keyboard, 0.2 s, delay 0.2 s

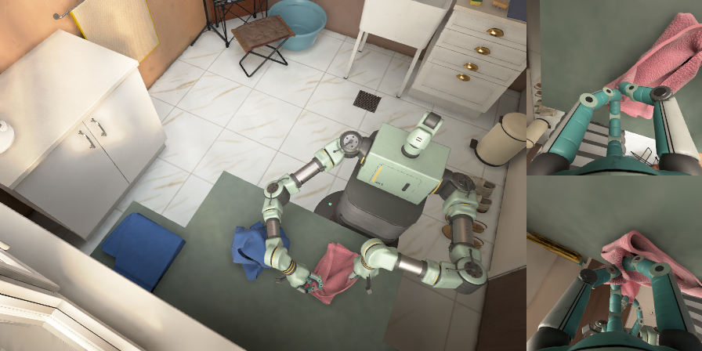R 206 1335 245, 66 66 -36, 47 0 88, 14, tips 0 5 143, 15 11 144, -16 13 145. L 379 1285 290, 4 100 -6, -91 1 -42, 11, tips 0 16 144, -5 2 142, -17 -8 143. Base. Camera 2183, 0 87 49, 100 0 0

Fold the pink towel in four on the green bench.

R> z7 L> a8 w15 k2 l1 z9
